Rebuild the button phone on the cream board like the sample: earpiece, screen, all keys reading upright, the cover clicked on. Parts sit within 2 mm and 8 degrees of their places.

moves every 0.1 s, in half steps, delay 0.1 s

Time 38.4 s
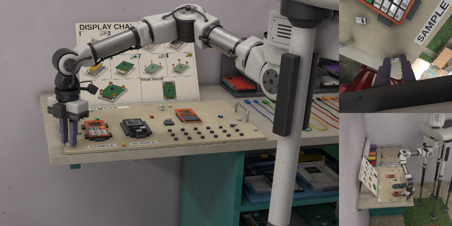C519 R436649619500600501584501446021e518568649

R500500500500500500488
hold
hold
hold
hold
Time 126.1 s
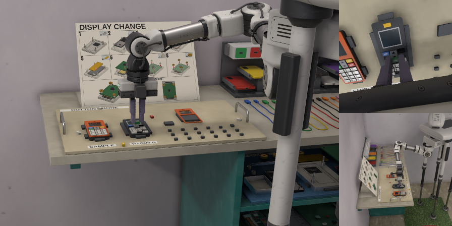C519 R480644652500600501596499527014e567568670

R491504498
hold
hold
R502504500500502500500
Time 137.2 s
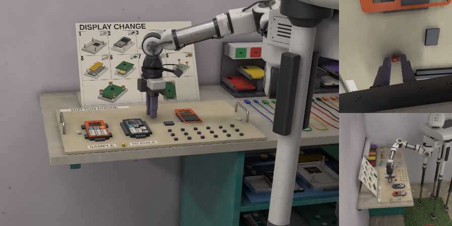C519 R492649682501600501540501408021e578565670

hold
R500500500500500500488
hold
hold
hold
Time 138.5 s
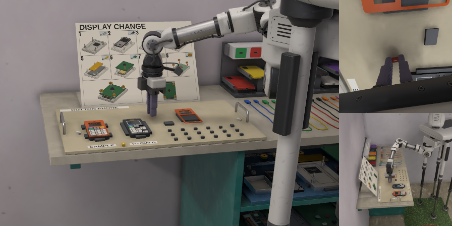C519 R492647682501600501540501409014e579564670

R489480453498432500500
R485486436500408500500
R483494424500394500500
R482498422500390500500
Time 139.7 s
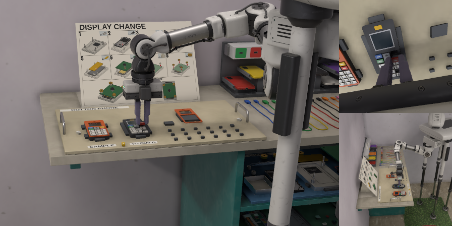C519 R485645653500600501597500526014e572568671

hold
R500504500
R500508500
R500510500
R500510500
hold
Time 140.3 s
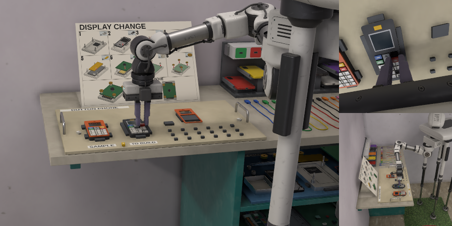C519 R485646653500600501597499526014e572568671

hold
hold
R500500500500500500510
R500500500500500500507
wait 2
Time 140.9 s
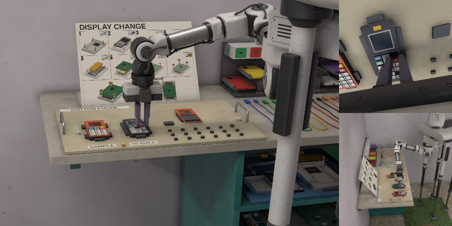C519 R485647653500600501597499526016e572569671

hold
hold
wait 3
R500490500
R500480498500496500500
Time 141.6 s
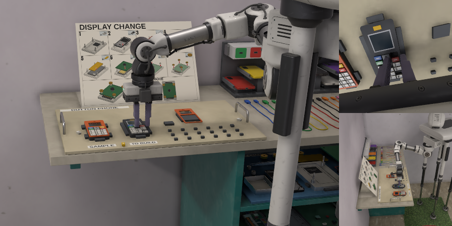C519 R485647653500600501597499526021e572569671

R496476491500484500500
R491478478500468500500
R483482461500446500500
R480488447500428500500
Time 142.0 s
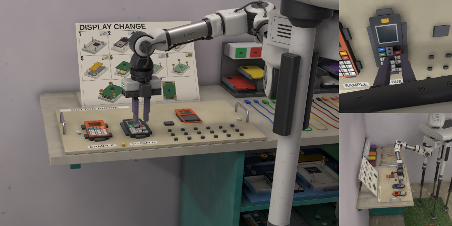C519 R484642650500600501591499541021e571567670

R475494438500416500500
R475498434500410500500
R475500434500408500500
R475500434500410500500
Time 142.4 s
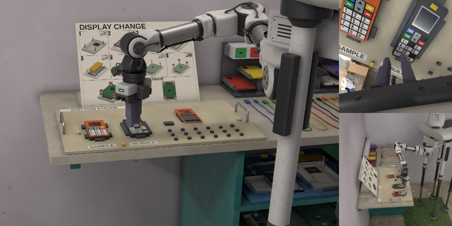C519 R479641637500600501550499587021e563568670

R477502437500416500500
R479506445500426500500
R485508460498444500500
R490506476498464500500
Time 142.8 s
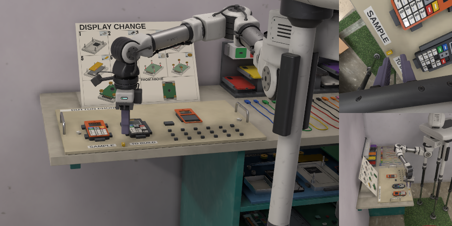C519 R474642624500600501494499600021e553570668

R495504489500482500500
hold
hold
hold
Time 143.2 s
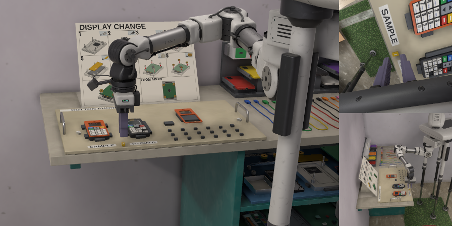C519 R473643622500600501482499598021e551571668

R500512500
R500524500
R500528500
R500526500
R500520500
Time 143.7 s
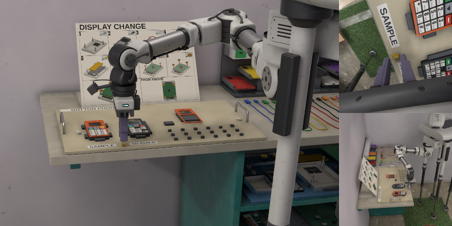C519 R473646622500600501483499599021e550573668

R500514500
hold
hold
R500500500500500500488
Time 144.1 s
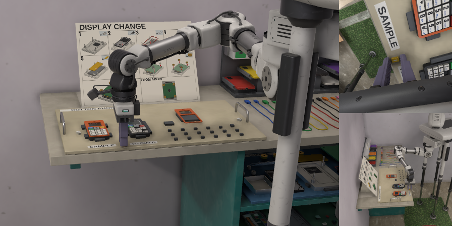C519 R473650622500600501483499599021e550575668

hold
hold
hold
hold
hold
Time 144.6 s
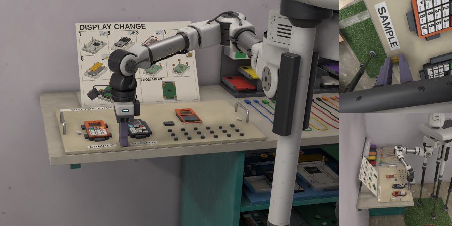C519 R473650622500600501483499599014e550575668

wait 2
R500488500
R500478502500502500500
R505472511500514500500
R510472524500532500500
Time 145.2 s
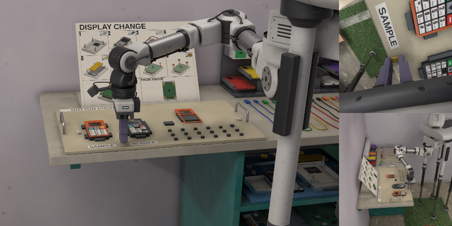C519 R473647623500600501484499599014e550574668

R514478544500554500500e537488508
R519486557500572500500e545492510
R522494567500586500500
R523498573500592500500
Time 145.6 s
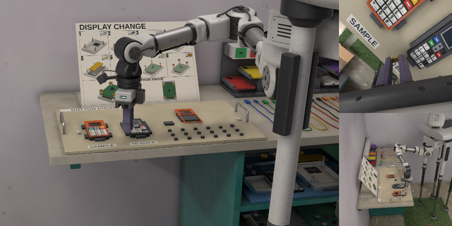C519 R477643632500600501527499596014e557571669

R523500573500592500500
R525500572500590500500
R523504566502584500500
R519508557502576500500
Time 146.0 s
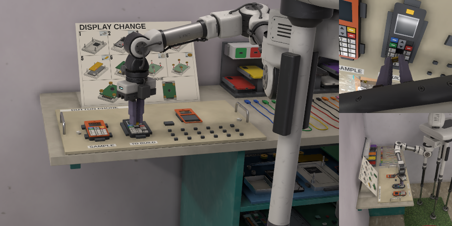C519 R482643648500600501581500559014e567568670

R514512542500556500500
R509512529500536500500
R503508514500518500500
hold
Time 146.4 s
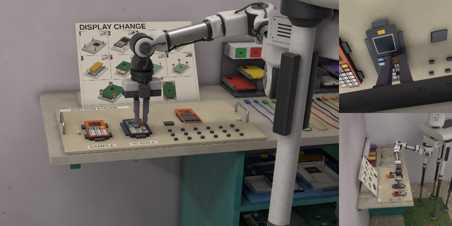C519 R485645656500600501596500526014e572568671

hold
hold
R500504500
R500510500
R500512500
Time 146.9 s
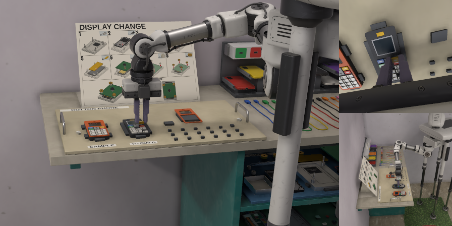C519 R485645656500600501597500526014e572568671

R500510500
hold
hold
R500500500500500500510
R500500500500500500507
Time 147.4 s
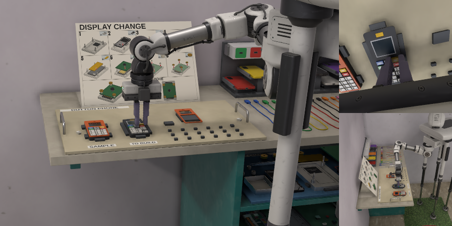C519 R485647656500600501597499526014e572569671

hold
hold
hold
hold
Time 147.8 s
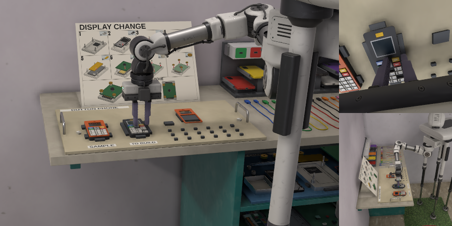C519 R485647656500600501597499526021e572569671

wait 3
R500490500
R498480498500496500500
R489476496500482500500
R473478492500466500500
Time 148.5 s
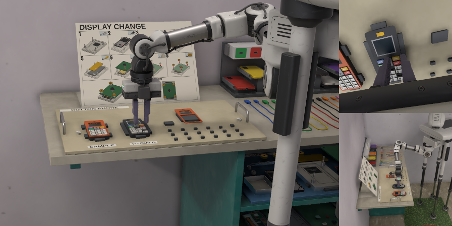C519 R484645656500600501596500526021e572568671

R452482486500442500500
R434488480500420500500
R425494476500406500500
R422498475500400500500
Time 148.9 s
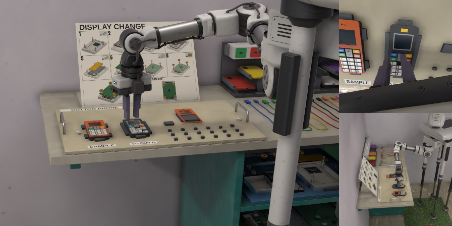C519 R475641653500600501579499562021e563569670

R421500477500398500500
R419500478500398500500
R420500475500398500500
R422500475500400502500
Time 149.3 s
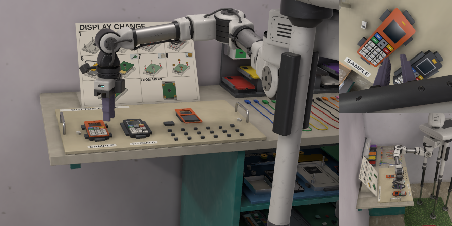C519 R459641648501600501518499598021e547573667

R427504478500406502500
R436506480500416500500
R452508486500438500500
R469508491500460502500
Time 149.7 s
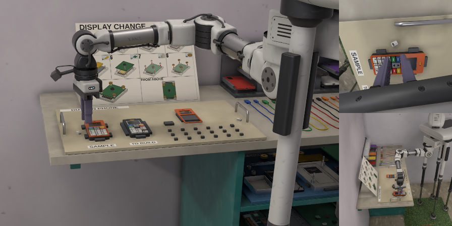C519 R443641643501600501452500588021e532577660

R485504497500480502500
hold
hold
hold
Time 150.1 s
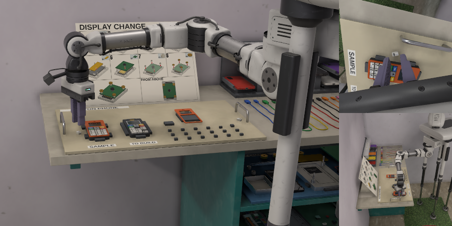C519 R439642642500600501436499577021e528578658

R500512500
R500524500
R500530498
R500526500
R500520500
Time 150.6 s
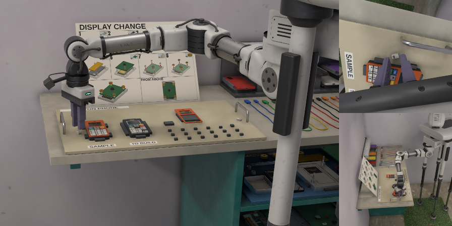C519 R439646642500600501437499577021e528580658

R500512500
R500506500
hold
R500500500500500500489
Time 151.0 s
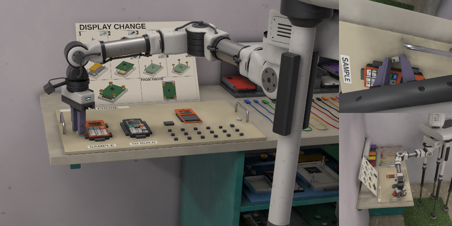C519 R439649642500600501436499577021e528581658

R500500500
hold
hold
hold
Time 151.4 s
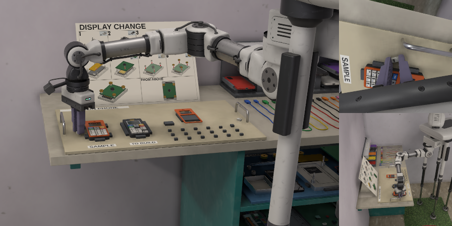C519 R439649642500600501436499577014e528582658

hold
R500500500500500500495
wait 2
R500490500
R502478500500504500500
R515472501500516500500
R530472503500534500500
R552478504500560500500
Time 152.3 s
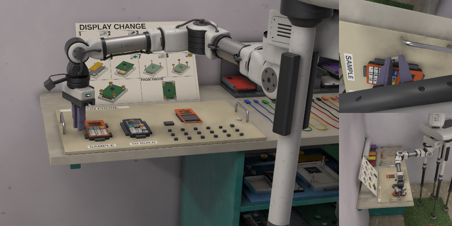C519 R440646642500600501440499580014e529579659

R569484505500580500500
R579492504500594498500e571486531
R583496504498600498500
R585500505498602500500
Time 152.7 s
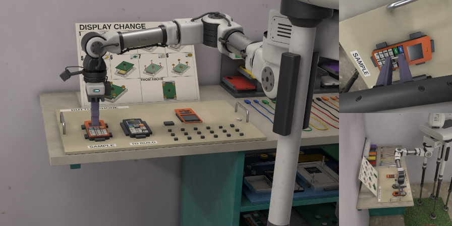C519 R453642643500600501489498599014e541575665

R585500505500602500500
R585500505500602498500
R583500505500600498500
R579506504500594498500
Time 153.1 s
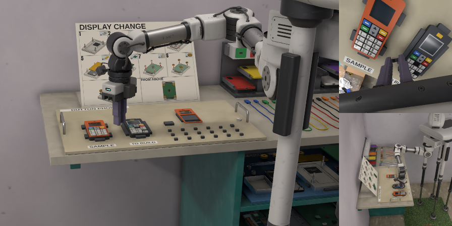C519 R471642644500600501559499581014e558571669

R569508505500584500500
R552512502500562500500
R533512503500540498500
R515508501500520498500
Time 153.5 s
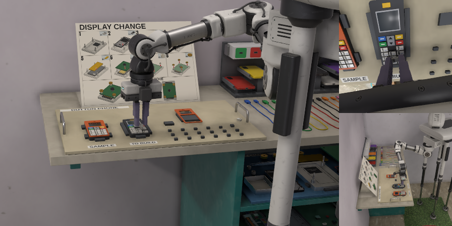C519 R486644645500600501594500534014e571567670

hold
R500500500
hold
hold
R500506500
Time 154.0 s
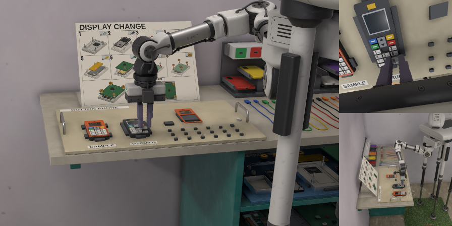C519 R488645645500600501597499526014e572567670

R500510500
R500512500
R500508500
R500504500
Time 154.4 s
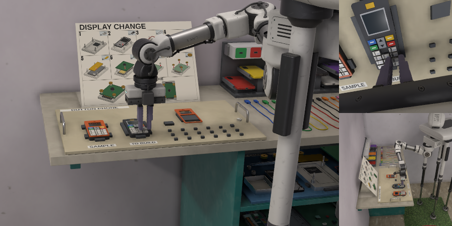C519 R488647645501600501597499526014e572567671

hold
hold
R500500500500500500510
R500500500500500500507
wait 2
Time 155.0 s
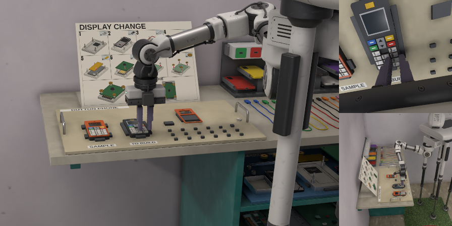C519 R488647645500600501597499526023e572568671

hold
hold
hold
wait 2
R500490500
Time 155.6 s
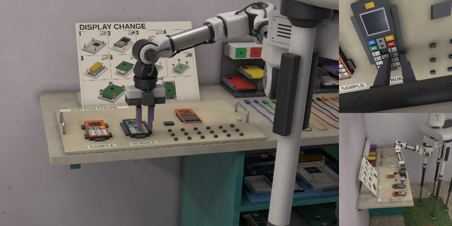C519 R488647645500600501597499526021e572568671

R502478502500498500503
R519468510500488500500e529492500
R539464520500474500500
R567470532498454500500
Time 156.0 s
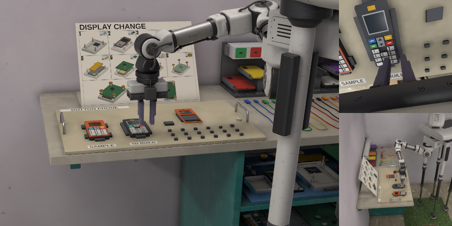C519 R490642646500600501595499531022e574566670

R589480541500438500500
R603490548500428500500
R608496551500424500500
R611500553500424500500
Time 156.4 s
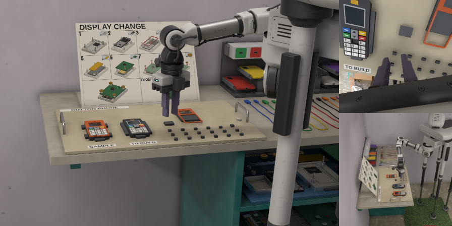C519 R509638655500600501572499570024e595566668

R611500555500422498500
R611500555500422498500
R611500553500422500500
R611502553500422500500
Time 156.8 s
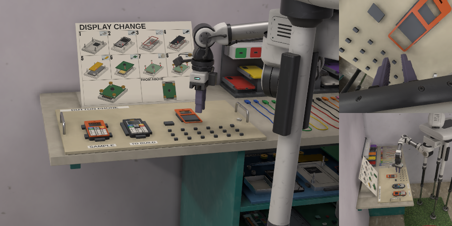C519 R533638667500600500524499597024e620569660

R608502551500424500500
R599502549502428498500
R590502543502436498500
R567504532500452500500
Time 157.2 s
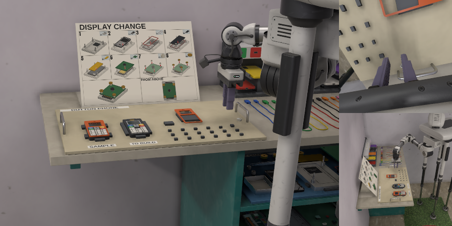C519 R555639677501600501471500596024e638573647

R544504521500468500500
R521502512
hold
hold
